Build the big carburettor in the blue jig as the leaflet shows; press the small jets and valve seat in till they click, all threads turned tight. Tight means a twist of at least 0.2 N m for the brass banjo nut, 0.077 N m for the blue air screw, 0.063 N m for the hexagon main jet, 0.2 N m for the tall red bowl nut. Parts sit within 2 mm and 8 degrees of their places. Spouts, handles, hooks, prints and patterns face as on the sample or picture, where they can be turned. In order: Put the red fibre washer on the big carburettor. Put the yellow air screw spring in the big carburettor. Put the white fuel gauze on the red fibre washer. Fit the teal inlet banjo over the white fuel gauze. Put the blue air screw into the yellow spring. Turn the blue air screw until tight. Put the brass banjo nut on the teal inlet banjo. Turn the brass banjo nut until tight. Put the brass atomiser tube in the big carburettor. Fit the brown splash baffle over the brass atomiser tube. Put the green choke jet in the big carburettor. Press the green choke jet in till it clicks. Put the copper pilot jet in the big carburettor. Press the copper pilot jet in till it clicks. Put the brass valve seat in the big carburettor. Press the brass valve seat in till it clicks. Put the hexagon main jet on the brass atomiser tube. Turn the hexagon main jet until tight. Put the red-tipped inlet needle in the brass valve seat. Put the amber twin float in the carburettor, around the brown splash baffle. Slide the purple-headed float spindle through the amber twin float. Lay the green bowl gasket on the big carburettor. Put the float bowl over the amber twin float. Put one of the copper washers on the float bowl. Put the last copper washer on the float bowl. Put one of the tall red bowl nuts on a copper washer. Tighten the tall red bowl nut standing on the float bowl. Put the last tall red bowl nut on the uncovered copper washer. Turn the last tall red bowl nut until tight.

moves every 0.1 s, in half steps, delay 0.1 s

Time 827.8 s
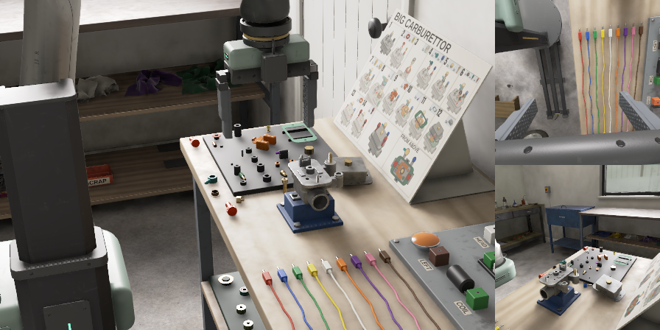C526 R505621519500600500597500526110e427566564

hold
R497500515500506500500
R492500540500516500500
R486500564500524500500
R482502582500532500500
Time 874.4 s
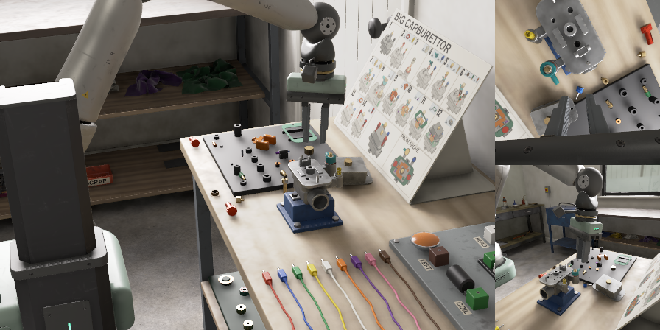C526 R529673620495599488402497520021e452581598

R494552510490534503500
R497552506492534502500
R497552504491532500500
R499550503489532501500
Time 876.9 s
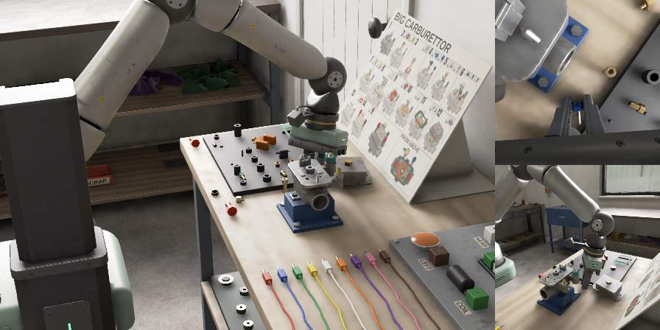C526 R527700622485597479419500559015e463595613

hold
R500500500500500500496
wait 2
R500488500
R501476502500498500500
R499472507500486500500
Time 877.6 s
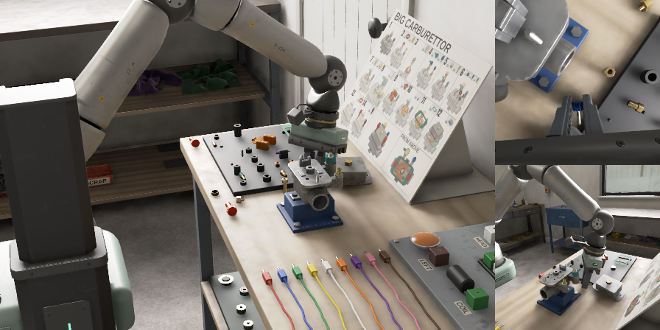C526 R527698622485597479419500559013e462595612

R499478516500472500500
R498484522500468500500
R500490525500466500500e493494499
R499492528500466500500e495494498
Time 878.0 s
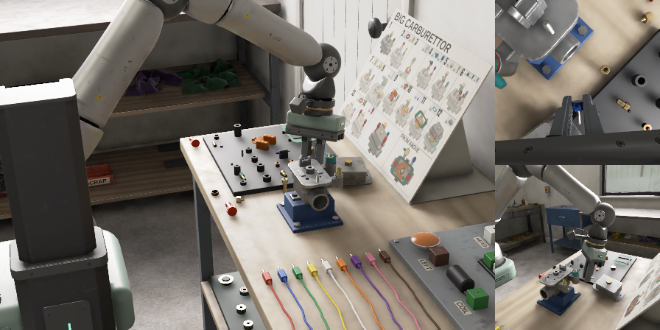C526 R527694626489597476409500542013e460593612

R499494528500466500500
R499498528500466500500
R499498528500466500500
R499500528500466500500
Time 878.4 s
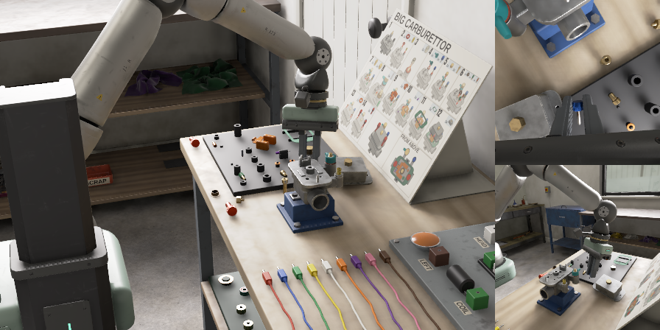C526 R527693632496597474401500516013e458592613

R499502528500468500500
R498508526500468500500
R499512519500470500500
R498516510502482499500
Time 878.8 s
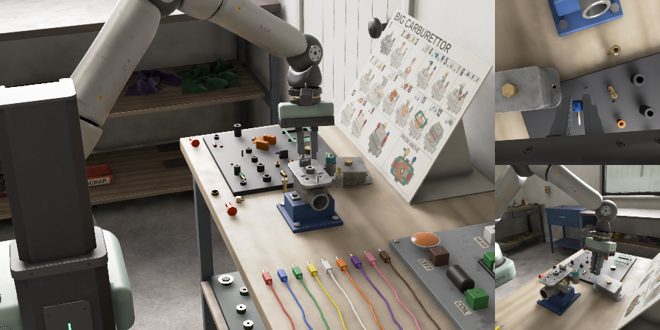C526 R527694638502597474400500491013e457592614

R499516503
R500512500
R500508500
hold
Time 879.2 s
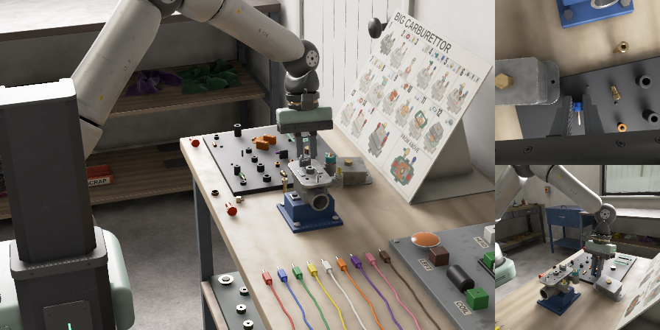C526 R527697639504597475401500486013e457593615

R500500500500500500510
hold
R500498500
hold
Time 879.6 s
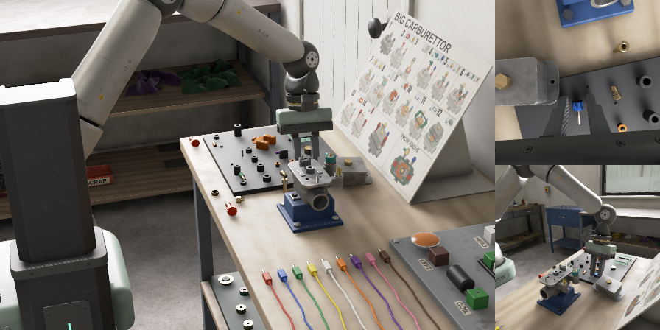C526 R526697639504597475401500486023e457593615

hold
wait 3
R500486500
R500472500503500501500
R501476502515500503500
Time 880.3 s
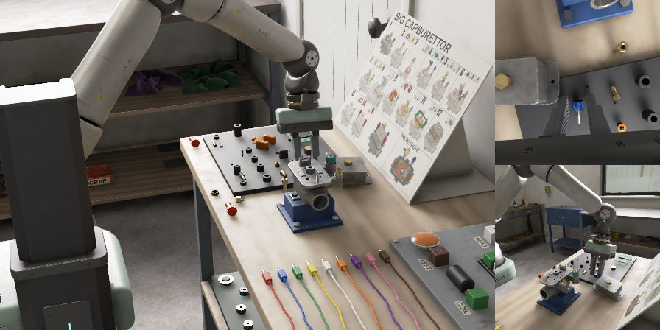C526 R527696639504597475401500486023e457592615

R501488502530500505500
R501492502537500505500
R498494505539500504500
R498494505537500505500
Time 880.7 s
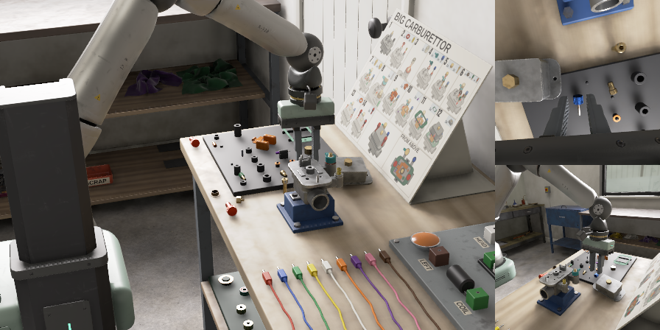C526 R527692639501600493401500486023e457587606

R500492504537500505505
R500494504540500506500
R498494505540500506500e519492438
R498494505537500505500
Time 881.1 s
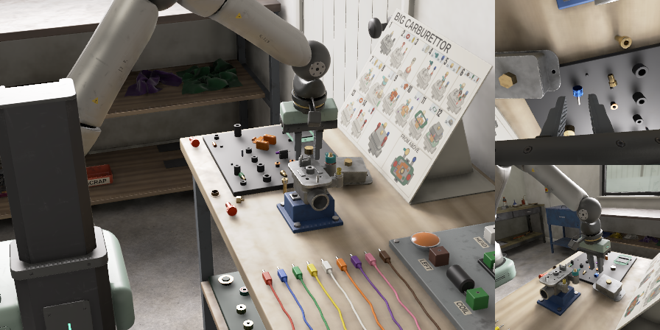C526 R526691640497598522401500486028e460584595

R500494504537500505500
R500502504530500505500
R499510503520500503500
R499508503
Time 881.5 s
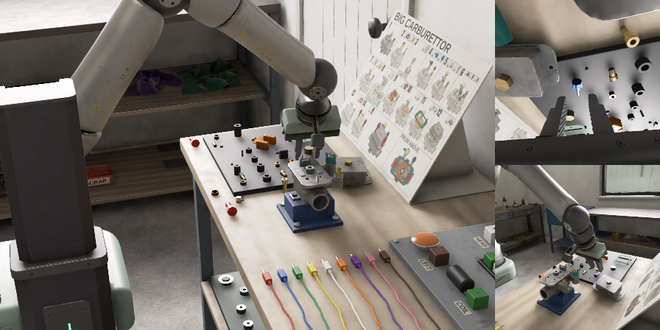C526 R526690641494589546401500487028e464584584

hold
hold
R500514500
R498526501
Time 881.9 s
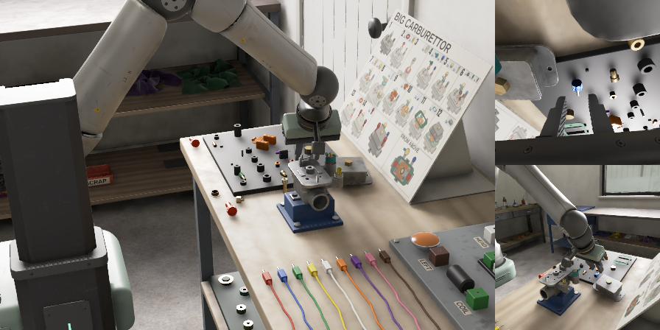C526 R526691642493587550401500486028e465584582

R498526501500498500500
R499516498
R501510497
R500508500
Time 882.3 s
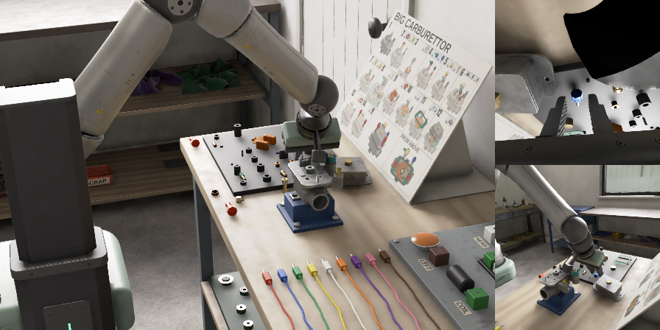C526 R526696642493587549401500485028e468586583

hold
hold
R500500500500500500496
hold
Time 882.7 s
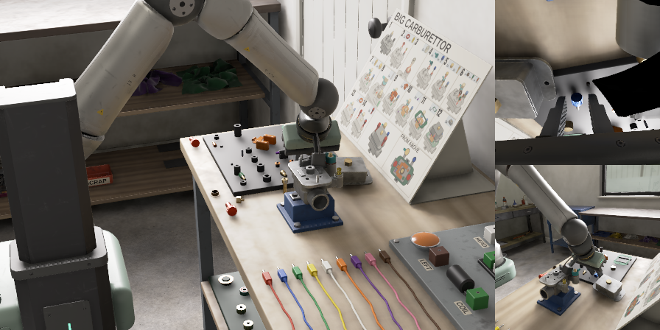C526 R526697642493587549401500485028e468587583

R500500500500500500496
hold
R500500500500500500496
hold
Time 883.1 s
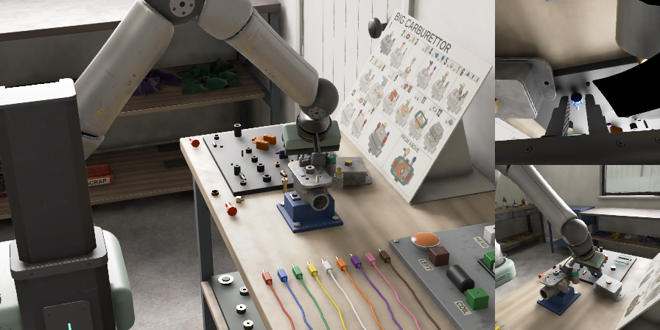C526 R526697642493587549401500485020e468587583

R500500500500500500496
hold
R500500500500500500496
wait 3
R501488497497500499500
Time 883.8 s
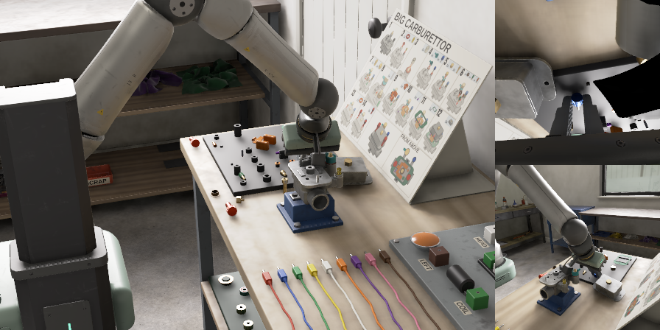C526 R526697642493587549401500485013e468587583

R503476494491498496500
R505470484480496492500
R507466474470494491500
R509462466467494488500
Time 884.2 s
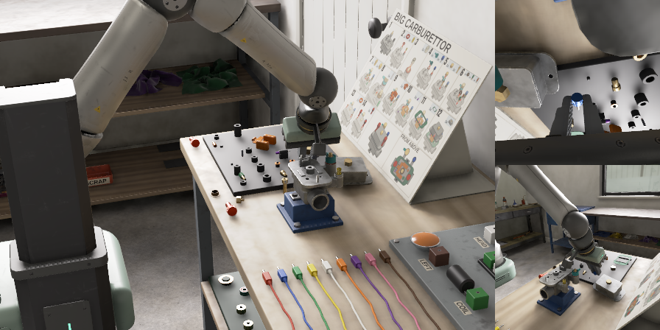C526 R527693640495590543401502484013e465584585

R510460463464494487500
R510464459464492487500
R512464458464492487500
R512464458465494489500
